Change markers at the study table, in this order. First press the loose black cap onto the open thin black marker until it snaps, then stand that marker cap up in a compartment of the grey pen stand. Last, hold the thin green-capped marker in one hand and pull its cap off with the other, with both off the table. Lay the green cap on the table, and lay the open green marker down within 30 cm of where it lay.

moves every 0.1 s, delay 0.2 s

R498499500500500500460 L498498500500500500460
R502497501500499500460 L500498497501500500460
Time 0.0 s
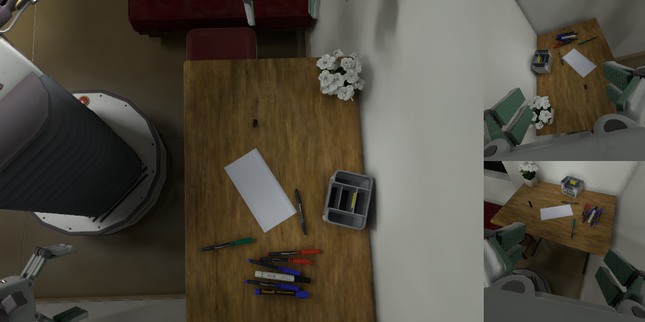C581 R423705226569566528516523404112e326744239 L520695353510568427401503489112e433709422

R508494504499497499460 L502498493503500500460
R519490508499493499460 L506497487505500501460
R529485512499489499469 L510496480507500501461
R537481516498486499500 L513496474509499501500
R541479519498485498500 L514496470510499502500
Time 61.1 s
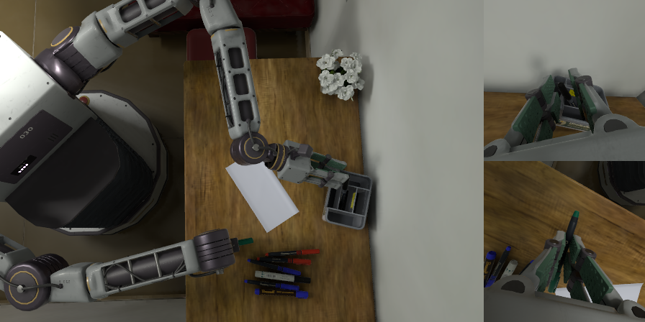C581 R487775239500600498481502598009e389737222 L558754284592533480500448415026e476721391

L514505499497499501500
L512505497
L510503498
L507500498
L504500499
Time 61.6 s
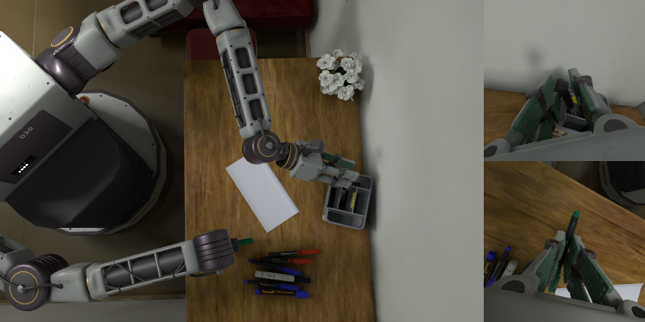C581 R487775238500600498481502598009e389737222 L565757284592534479504441419026e477722390

hold
hold
hold
L498498500500500500484
hold
hold
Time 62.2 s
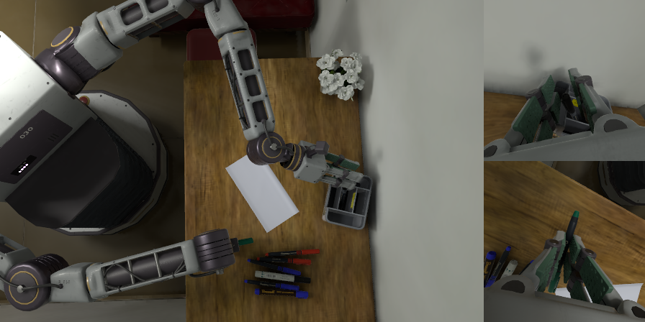C581 R487775239500600498481502598009e389737222 L567757284592534479504441419026e477721388

hold
L499497500
L500496500501500500497
L501493499503500501500
L502491498506501502500
L503488497509502503500
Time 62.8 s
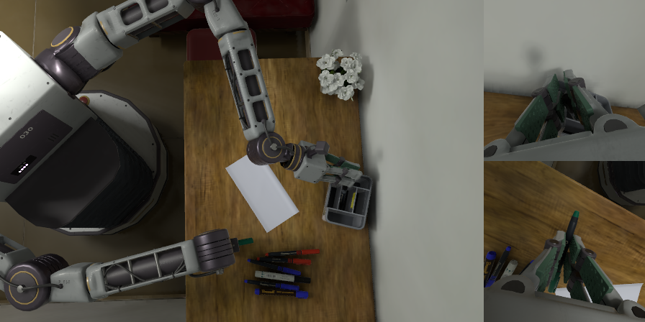C581 R487775239500600498481502598009e389737222 L567757284592535480504442419012e477721388

L504487496511502504500
L506486494513502505500
L506488493515502505500
L507490493515503505500e502488476
L507493493515503505500e502491475
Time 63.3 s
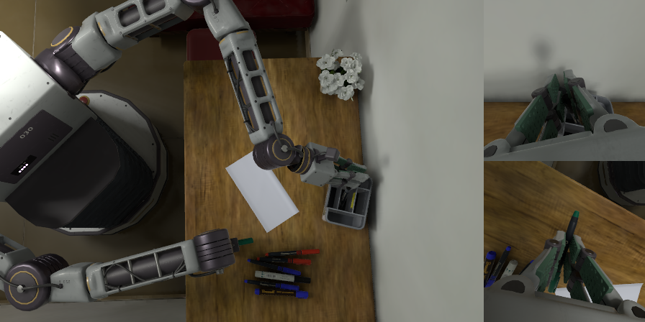C581 R487775239500600498481502598009e389737222 L570752282589543484504457410011e477715383

L506495493514503505500
L504497493513502505500
L503499495510502504500
L502501496507501502500
L501501498504501501500
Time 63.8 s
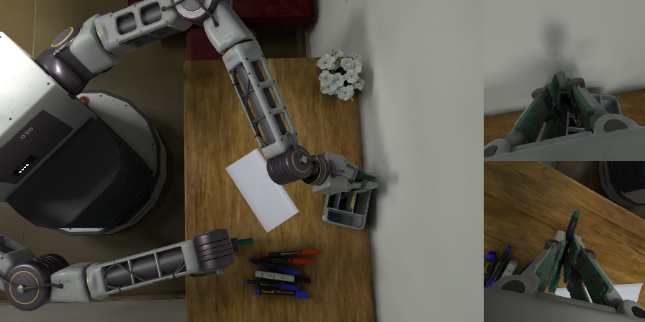C581 R487775239500600498481502598009e389737222 L574750278583555492503482402011e477709371

L500500499503500501500
hold
hold
hold
L498499500
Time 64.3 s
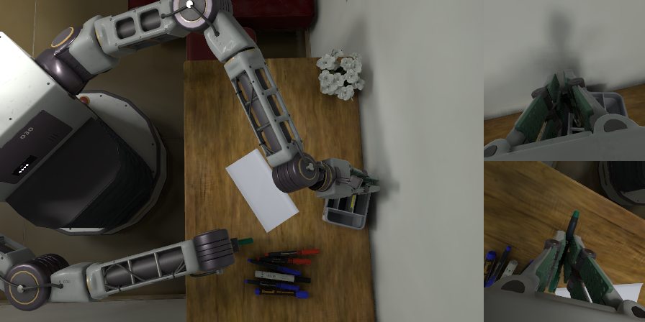C581 R487775239500600498481502598009e389737222 L575751277581558496502491400011e477708366

L498500499
hold
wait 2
L499498500500501500511
hold
hold
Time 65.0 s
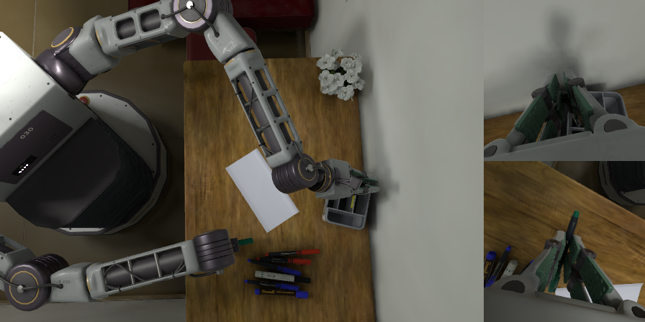C581 R487775238500600498481502598009e389737222 L575752276582558496502491400011e478708366

hold
hold
hold
L498498501500500500509
hold
hold
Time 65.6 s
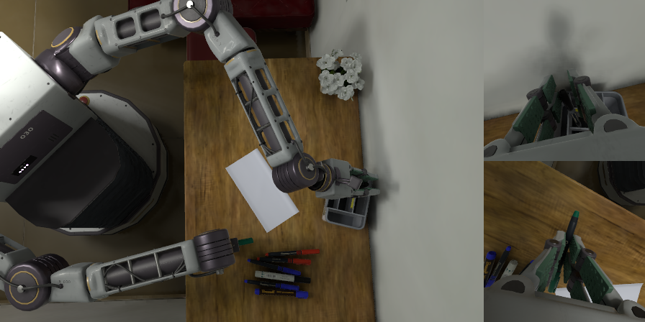C581 R487775239500600498481502598009e389737222 L575752276581558495501491400023e478708366

hold
R500498503501499499500 L497496500
R502497508503499497500 L494494500
R506496516505499494500 L488489501
R510496525507499491500 L482484501
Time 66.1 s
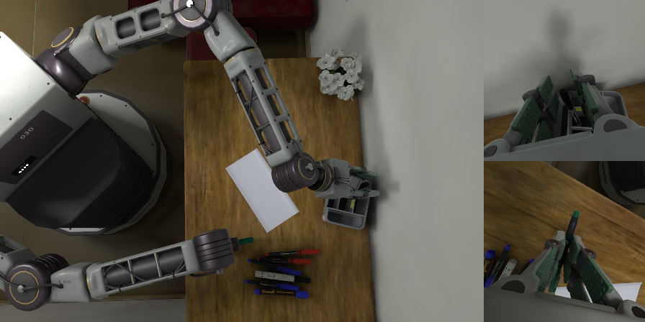C581 R487775239501600499481501598009e389737222 L574751277581558495501491400032e477708367

R514495533510499489500e501507501 L475482503
R517494538512499487500e500508500 L470485506498502500500
R518493539512498486500 L466490511496505501500
R517494539511498486500 L463498517493509503500e495517545
R516494537511499486500 L461503519492510504500e494527552
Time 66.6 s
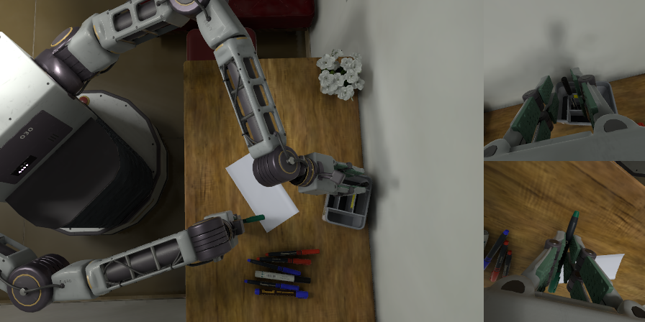C581 R495773255519597515478489597009e389740221 L563745278581558492499489401032e475705373

R514494533510499488500 L463505520491511503500
R513494528509499489500 L465505518492511503500
R512495527508499490500 L466506518492510504500
R511495526508499490500 L468506517493509504500
R510495525508499490500 L469506516493509503500
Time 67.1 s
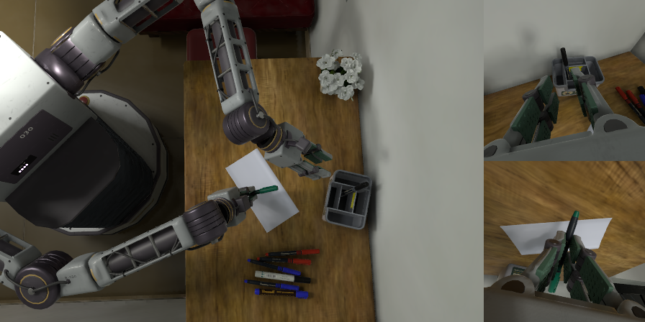C581 R504771273539586532472478593009e389747222 L544747288575559469481474405032e471719400

R510495524507499491500 L469506515493510503500
R510496524507499491500 L469506515493510503500
R510495524507499491500 L470505515493509503500
R509496521506499492500 L472505515493508503500e480544516
R507495517505499493500 L476504513494507503500e481536513
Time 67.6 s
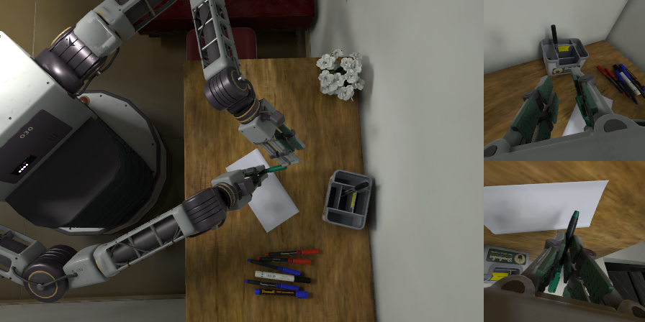C581 R510769286551574544466471589009e390753224 L528750297565557449468460414032e463745416

R504496512504500495500e502503504 L483502509497505502500e487525508
R501498505 L492500503499503501500
hold
hold
hold
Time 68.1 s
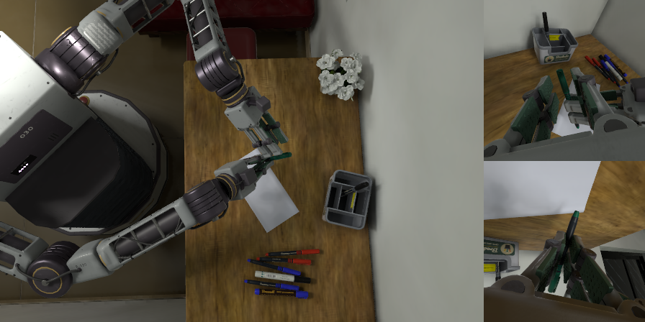C581 R513768293557566549463468587009e391756226 L519752301557555440462453420032e456762422

R499498500 L500500500500500500503
L502502498
L504505495
L506507493
L507508492
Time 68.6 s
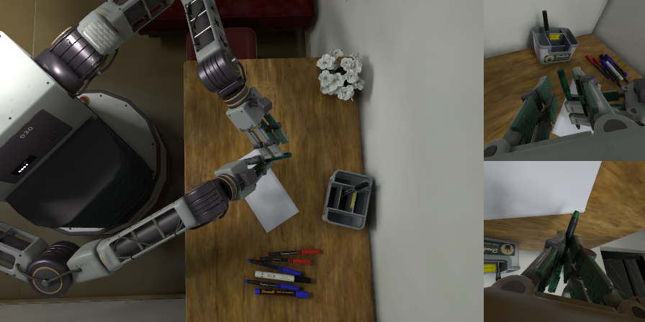C581 R513768293557566549463468587009e391756226 L520753301557556440462453420035e456761422

L507507491
L505505493
L503502496
hold
L499499499
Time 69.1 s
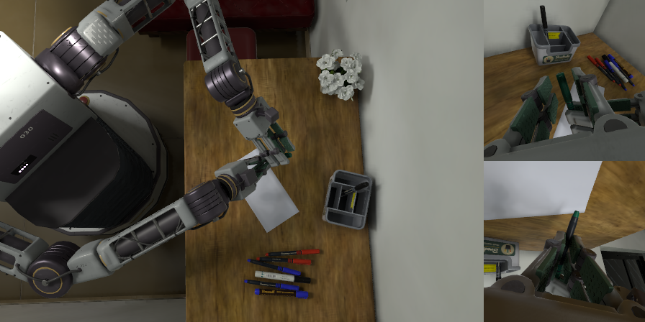C581 R513768293557566549463468587009e391756226 L524758297557556440462453420035e458757421

hold
L499498500
L499498501500500500465
hold
hold
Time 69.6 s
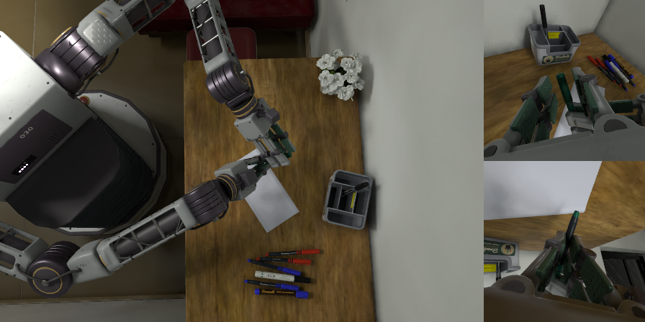C581 R513768293557566549463468587009e391756226 L525758296557556440462453420035e458757420

hold
L499498500
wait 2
L500497500
L501495500
L504493501
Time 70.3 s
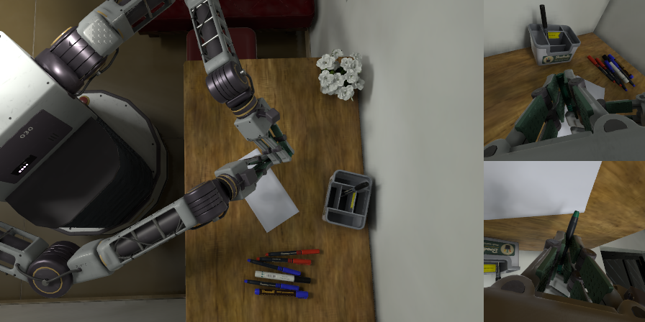C581 R513768293557566549463468587009e391756226 L525758296557556440462453420012e458757420

L506491501
L509488502499499499500
L511486502
L508489501
L506491501
